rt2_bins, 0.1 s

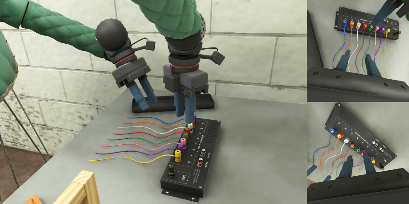R 632 -387 906, 0 0 -100, 29 -96 0, 29. L 567 -275 900, 34 -39 -85, -66 -75 8, 42. Camera 432 -906 1225, 21 87 -45, 96 -26 -6

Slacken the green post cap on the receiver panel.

0 128 128 128 128 128 128 188 122 120 123 127 122 114 158
